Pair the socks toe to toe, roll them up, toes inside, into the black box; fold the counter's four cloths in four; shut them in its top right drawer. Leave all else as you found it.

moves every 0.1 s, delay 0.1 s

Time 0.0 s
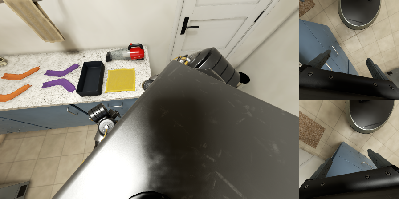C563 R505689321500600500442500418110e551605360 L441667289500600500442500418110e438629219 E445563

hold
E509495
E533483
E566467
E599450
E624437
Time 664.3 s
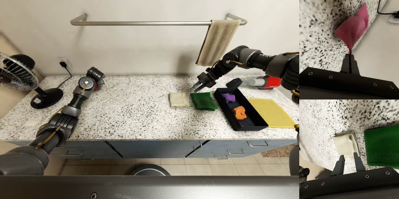C550 R577621371448585498585552503028e623541310 L403624406466567566462426555003e401607298 E500550

L533486484498509492500
L531487484498509493500
L530488484498508493500
L529488486498507493500
L527489487498507494500
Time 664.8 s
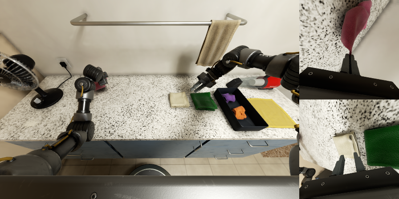C550 R577621371448585498585552503028e623541310 L419617397486572568462432563003e418617295 E500550

L525490487498507494500
L523491488498506495500
L521491490498506495500
L513494494
hold
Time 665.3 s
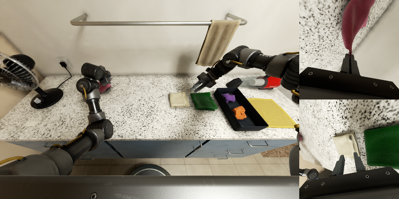C550 R577621371448585498585552503028e622541310 L430611391501574567463438569003e441618297 E500550

R499500500 L500500500
hold
hold
hold
hold
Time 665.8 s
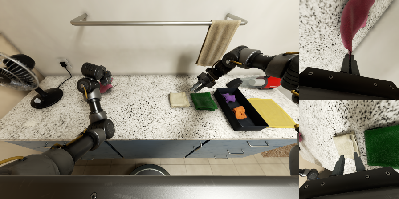C550 R577621371448585498585552503028e623541310 L431611391501574567463438569003e443618297 E500550

hold
hold
Le497505495
hold
Le494505495
hold
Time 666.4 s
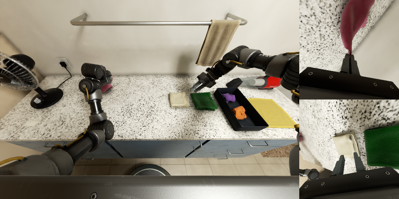C550 R577621371448585498585552503028e622541310 L431611391501574567463438569003e442619296 E500550

Le493503497
hold
Le492501499
hold
Le492498502
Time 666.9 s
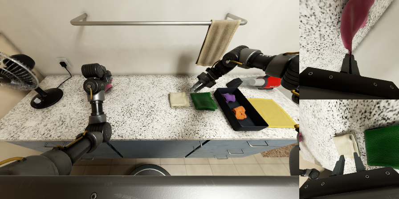C550 R577621371448585498585552503028e622541310 L431611391501574567463438569003e438620295 E500550

Le491496503
Le492495505
Le492495506
L504499498500501499500
L513496494499502497500e501497503
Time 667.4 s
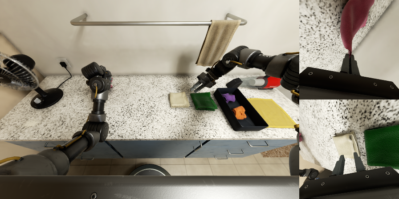C550 R577621371448585498585552503028e622541310 L431611391501574567463438569003e435619297 E500550

L521493491499503495500e504497502
L525491490499504494500e507498502
L528492489498506494500
L531491489498506494500
L533490488498506493500
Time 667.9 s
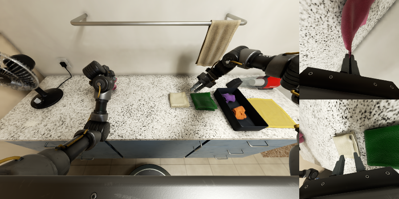C550 R577621371448585498585552503028e622541310 L442608387512575566463442572003e438618297 E500550

L534489487498506492500
L535488486498507492500
L536488486498507492500
L535488486499507492500
L533489487499506492500e517497500
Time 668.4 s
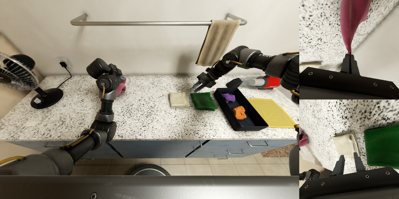C550 R577621371448585498585552503028e622541310 L460602380529574561464449578003e446617298 E500550

L531490487498506493500
L529490488498506494500
L526491490499505494500
L524492491499504494500
L519494492499504495500e507498501
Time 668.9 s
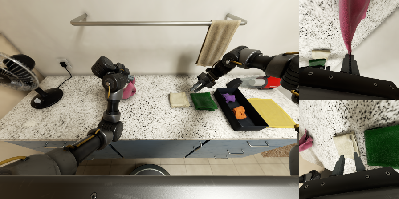C550 R577621371448585498585552503028e622541310 L476597374544570556467455583003e455616297 E500550

L510497495e501498502
hold
hold
hold
hold
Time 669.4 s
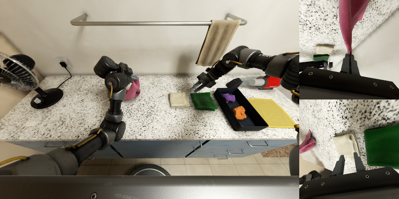C550 R577621371448585498585552503028e623541310 L481596372549569554467457584003e457615298 E500550

hold
hold
L500499500
L500497500
Re500498501 L500495500e500495500
R500501500e499497501 L500493500e500492499
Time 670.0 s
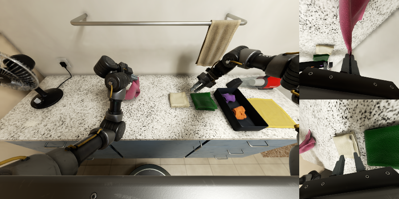C550 R577621371448585498585552503028e622541310 L481595372549569554468457584003e457615298 E500550

Re499496501 L500490500e500490499
Re499496501 L500489499e500489500
Re499495501 L500486499e500486500
Re498495502 L500484500e500484499
Re498494502 L500483500e500483500
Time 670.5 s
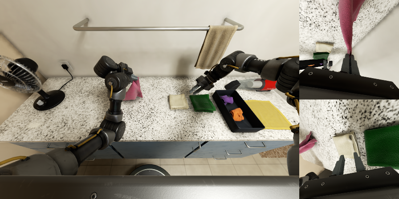C550 R577628371448585498585552503028e622545311 L481595372549569554467457584003e457616298 E500550

Re498493502 L499482500e500482500
Re497493502 L499480499e500481500
Re497493502 L500478500e500479500
Re496492502 L500478500e500478500
Re496492502 L500478500e500478500
